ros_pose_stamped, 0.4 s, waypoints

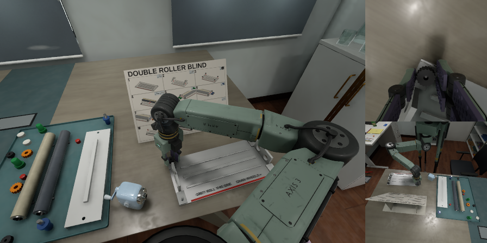R 605 58 782, 0 0 -100, 70 -71 0, 29. Base. Head 2 45. Camera 238 3 1345, 71 2 -70, 3 -100 0
pose: {position: {x: 0.6054, y: 0.0582, z: 0.7823}, orientation: {x: 0.925, y: 0.381, z: 0.000, w: 0.002}}
gripper: {position: 0.0289}
base: {forward: 0.0000, left: 0.0000, turn_left: 0.000}
head: {pan: 0.031, tilt: 0.780}

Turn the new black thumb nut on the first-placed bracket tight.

pose: {position: {x: 0.6055, y: 0.0581, z: 0.7823}, orientation: {x: 0.788, y: 0.616, z: 0.001, w: 0.002}}
head: {pan: 0.033, tilt: 0.781}
